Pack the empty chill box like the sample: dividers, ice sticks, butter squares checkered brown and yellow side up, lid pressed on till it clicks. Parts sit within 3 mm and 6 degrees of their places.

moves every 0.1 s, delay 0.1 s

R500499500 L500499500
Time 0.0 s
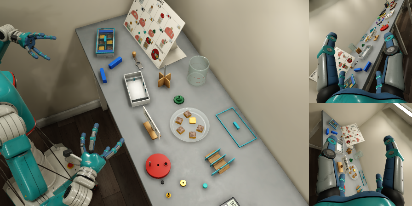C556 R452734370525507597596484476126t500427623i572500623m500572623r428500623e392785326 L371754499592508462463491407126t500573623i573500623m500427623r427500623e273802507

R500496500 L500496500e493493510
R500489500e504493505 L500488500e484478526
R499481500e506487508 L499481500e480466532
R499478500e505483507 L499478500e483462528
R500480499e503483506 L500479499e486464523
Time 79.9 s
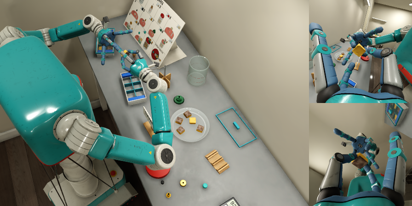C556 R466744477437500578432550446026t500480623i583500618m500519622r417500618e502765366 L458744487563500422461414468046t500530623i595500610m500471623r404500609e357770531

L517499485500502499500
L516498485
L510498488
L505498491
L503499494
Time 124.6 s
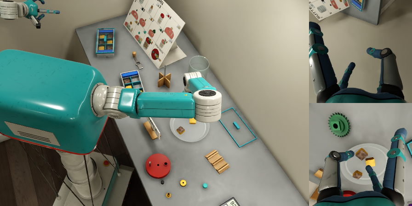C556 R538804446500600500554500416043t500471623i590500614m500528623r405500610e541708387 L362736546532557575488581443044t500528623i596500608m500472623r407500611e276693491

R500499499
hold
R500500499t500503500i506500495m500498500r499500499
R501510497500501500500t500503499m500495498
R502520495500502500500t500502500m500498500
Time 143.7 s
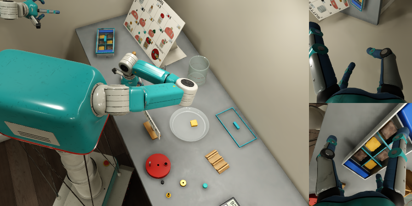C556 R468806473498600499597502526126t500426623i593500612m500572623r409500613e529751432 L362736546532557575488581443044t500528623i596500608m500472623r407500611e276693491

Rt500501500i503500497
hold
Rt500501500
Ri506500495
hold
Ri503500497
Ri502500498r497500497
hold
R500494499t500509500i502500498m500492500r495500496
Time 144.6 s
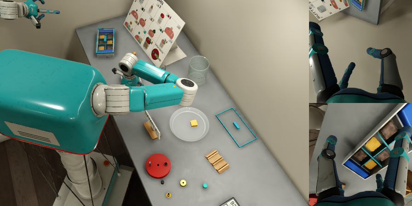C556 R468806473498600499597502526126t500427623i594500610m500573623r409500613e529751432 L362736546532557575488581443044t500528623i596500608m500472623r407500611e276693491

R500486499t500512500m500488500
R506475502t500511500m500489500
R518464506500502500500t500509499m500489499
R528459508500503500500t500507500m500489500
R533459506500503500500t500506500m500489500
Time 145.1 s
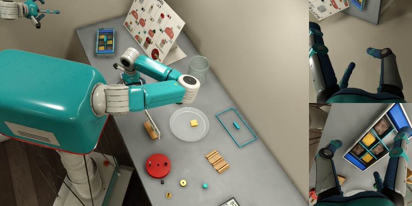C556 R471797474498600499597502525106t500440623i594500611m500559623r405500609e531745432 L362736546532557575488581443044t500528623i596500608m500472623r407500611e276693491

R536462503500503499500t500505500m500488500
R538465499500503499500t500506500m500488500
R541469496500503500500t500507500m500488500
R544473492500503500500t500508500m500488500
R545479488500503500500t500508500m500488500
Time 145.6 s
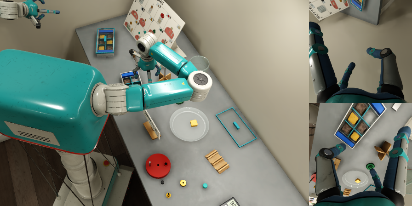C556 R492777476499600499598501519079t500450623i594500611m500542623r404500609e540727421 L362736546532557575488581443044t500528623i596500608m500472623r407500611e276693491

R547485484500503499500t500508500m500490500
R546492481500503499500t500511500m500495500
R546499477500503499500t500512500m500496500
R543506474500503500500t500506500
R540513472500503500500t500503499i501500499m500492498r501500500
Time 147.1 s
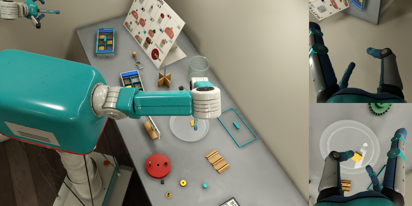C556 R544803436500600500600500500044t500471623i590500614m500528623r408500612e538700383 L363736546532557575488581443044t500528623i596500608m500472623r407500611e276693491

Rr498500498
Rr498500498
Ri503500497
R501501497500497500500i503500497
R502504494500492500500i503500497
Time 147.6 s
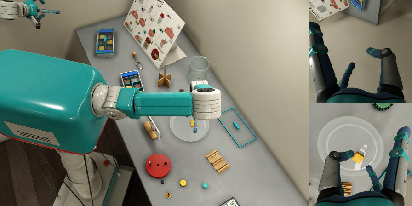C556 R544804435500600500600500499044t500471623i593500611m500529623r410500614e538700383 L362736546532557575488581443044t500528623i596500608m500472623r407500611e276693491

R503506491500489500500r496500497
R503507490500488499500
R502509492500491499500
R500511496500496500500r497500497
R500512499r497500497
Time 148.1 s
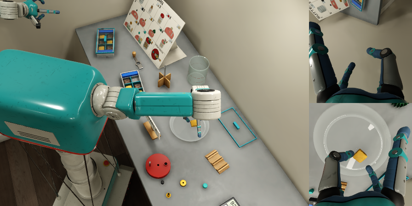C556 R545809431500600500598500518044t500471623i593500611m500529623r407500611e539702383 L362736546532557575488581443044t500528623i596500608m500472623r407500611e276693491

R500511500r497500497
R500508500
hold
hold
hold
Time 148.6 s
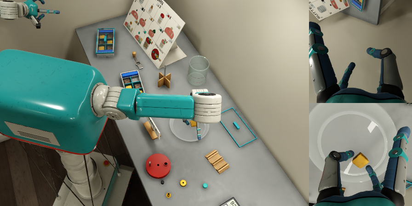C556 R545814431500600500598500518044t500471623i593500611m500529623r407500611e540705383 L362736546532557575488581443044t500528623i596500608m500472623r407500611e276693491

Rt500505500m500495500
hold
Rt500505500m500495500
Rt500505500m500494500
R500499499t500505500m500495500
Rt500503499i502500498m500495498r497500498
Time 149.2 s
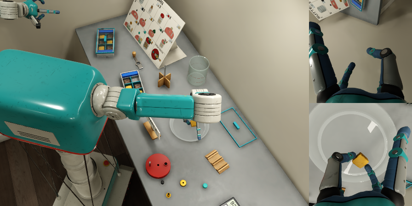C556 R545814431500600500598500518033t500477623i593500611m500523623r407500611e540705383 L362736546532557575488581443044t500528623i596500608m500472623r407500611e276693491

Rt500505498i500500499m500492497r500500499
Ri498500501r502500502
R500493500t500506498i498500502r505500504
R500483500i499500501r505500504
R496470503r503500503
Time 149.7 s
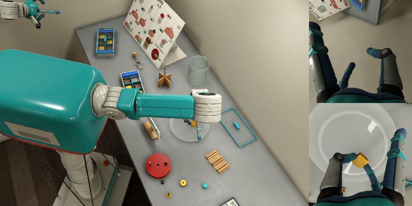C556 R545813431500600500598500518027t500480623i589500614m500520623r407500612e539705383 L363736546532557575488581443044t500528623i596500608m500472623r407500611e276693491

R489460508500499500500t500505498
R483455514
R480456517500499500500
R478458519i499500501r501500501
R475461521500499501500
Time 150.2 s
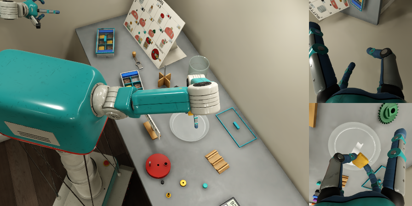C556 R539793437500600500598500519027t500480623i590500614m500520623r411500615e535690383 L362736546532557575488581443044t500528623i596500608m500472623r407500611e276693491

R472465524
R470469526500499500500r500500499
R469473528
R468477530500499500500
R466482532e519549527
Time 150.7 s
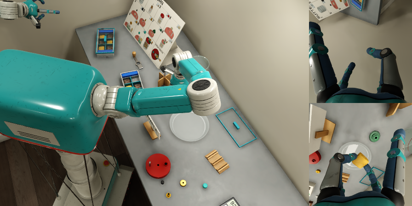C556 R522773452500600500598500521027t500480623i589500615m500520623r414500617e539698387 L362736546532557575488581443044t500528623i596500608m500472623r407500611e276693491

R464488533e515549540
R463493533500499500500e509547548
R463498533
R464504533
R464510533501499501500
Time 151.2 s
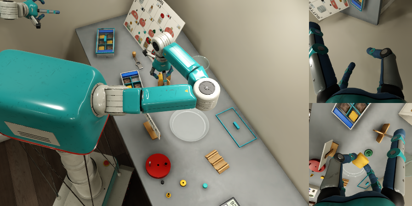C556 R502769471500600500597500522027t500480623i589500615m500520623r415500617e542723414 L362736546532557575488581443044t500528623i596500608m500472623r407500611e276693491

R465515532
R466520530500499500500
R468525528500499500500
R471529526
R473533524
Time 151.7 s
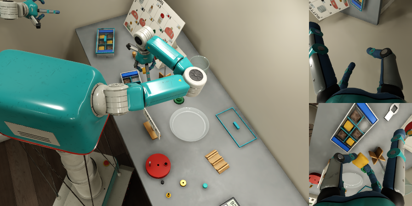C556 R485779486500600500597500524027t500480623i589500615m500520623r415500617e534735434 L362736546532557575488581443044t500528623i596500608m500472623r407500611e276693491

R476537521501499500500
R481535517
R487528511500499500500
R493517506
R497506502
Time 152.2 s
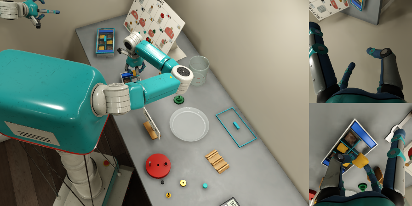C556 R473799497500600499597500526027t500480623i589500615m500520623r415500617e523747445 L362736546532557575488581443044t500528623i596500608m500472623r407500611e276693491

hold
R500499499
hold
R501503500500499501500
R502512501
R502516501499500501500
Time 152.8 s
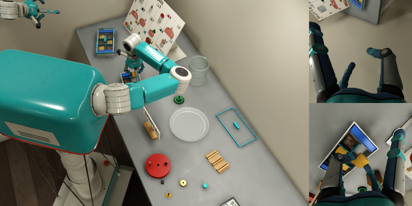C556 R473801498499600500596501526027t500480623i589500615m500520623r415500617e522748445 L362736546532557575488581443044t500528623i596500608m500472623r407500611e276693491

R500513500
R500507499
hold
hold
hold
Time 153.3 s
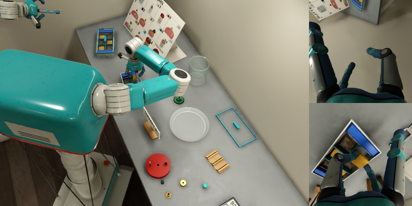C556 R473807498499600499596502526027t500480623i589500615m500520623r415500617e522750444 L362736546532557575488581443044t500528623i596500608m500472623r407500611e276693491

Rt500502499m500496499r498500498
Rt500488504i502500498m500510504r495500496
Rt500470505i504500497m500531505
Rt500457502m500542502r488500491
Rt500462498m500540498
Rt500476496i503500497m500529495r491500493
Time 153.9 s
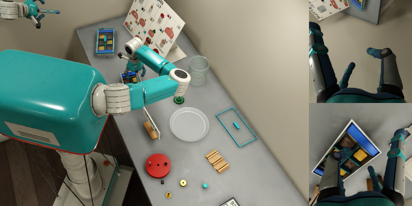C556 R473807498499600499596502526077t500453628i590500614m500544629r413500616e522750444 L362736546532557575488581443044t500528623i596500608m500472623r407500611e276693491

Rt500487496i503500497r494500495
Rt500493497i503500497m500507497r497500497
Ri506500494
hold
hold
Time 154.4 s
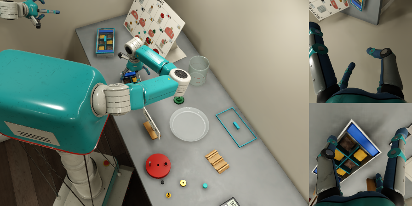C556 R473807498499600499596501526126t500427623i591500613m500572624r404500609e522750444 L362736546532557575488581443044t500528623i596500608m500472623r407500611e276693491

Rt500501500i503500497
Ri503500497
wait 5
R500490500t500509500m500491500
R499481498500501500500t500513500m500488500
R498472491500508500500t500512500m500488500
R498467483500516500500t500509500m500489500
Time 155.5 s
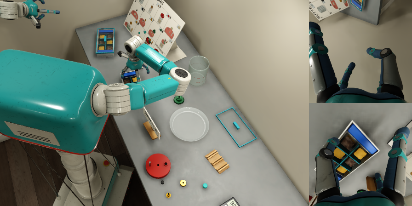C556 R473801498499600499597502524112t500438623i593500612m500563623r404500608e523747444 L362736546532557575488581443044t500528623i596500608m500472623r407500611e276693491

R502466478500519500500t500506500m500489500
R507469476500519500500t500505500m500489500
R513472474499519500500t500505500m500489500
R517474474499519500500t500506500m500489500e519479478
R520477473500519500500t500507500m500488500e520474474
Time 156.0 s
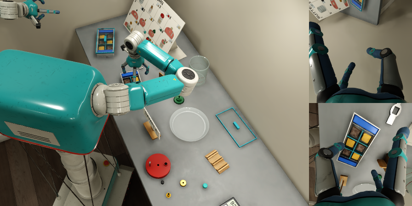C556 R477785485499600499599501489087t500447623i593500612m500548623r404500608e532739436 L362736546532557575488581443044t500528623i596500608m500472623r407500611e276693491

R522480473500519500500t500508500m500488500
R525483473499519500500t500508500m500488500
R527484474499519500500t500508500m500493500
R528487475500518500500t500511500m500494500
R528488475500519499500t500512500m500496500
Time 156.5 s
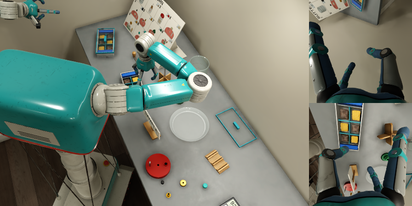C556 R489776473499600499590501457062t500458623i593500612m500533624r404500608e539729421 L363736546532557575488581443044t500528623i596500608m500472623r407500611e276693491

R529489475499519499500t500504500m500497499
R530491476500518500500t500503499i502500498m500491498r503500503
R531493477500519500500t500504500i504500497m500499500r500500501e500467455
R532494477499519500500t500504499i503500497m500497499
R532495477499519500500t500506499i501500499m500495499r502500502
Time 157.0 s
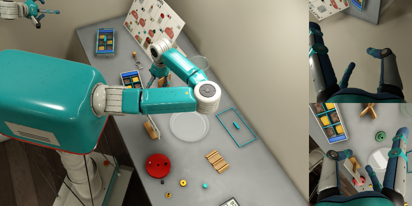C556 R505771460499600500569500428045t500468623i592500612m500526622r404500609e542713397 L363736546532557575488581443044t500528623i596500608m500472623r407500611e276693491

R532495478500518500500t500501500i503500497m500501500r499500499
R532496479500518500500t500501501i502500498m500503501
R533498479500519500500i502500498
R534499479500519499500
R535500479500519499500i502500498
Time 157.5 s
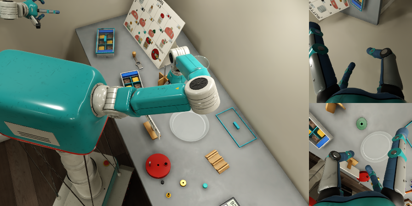C556 R525770447499600499535500406043t500472623i591500613m500528623r405500610e530681382 L362736546532557575488581443044t500528623i596500608m500472623r407500611e276693491

R535501480500519500500
R535502481500519500500
R535503481500519500500i504500497
R534504482500519500500
R534506483500519500500
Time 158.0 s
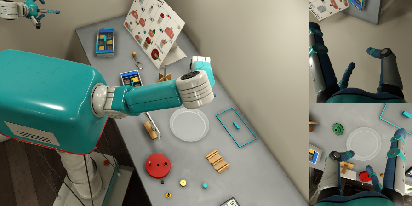C556 R543771437499600500503500400043t500472623i590500614m500528623r405500610e526676380 L362736546532557575488581443044t500528623i596500608m500472623r407500611e276693491

R535507483500519499500i503500497
R535509484500519500500i503500497
R535510486500519500500i503500497
R535512487500519500500
R534514488500519499500i503500497
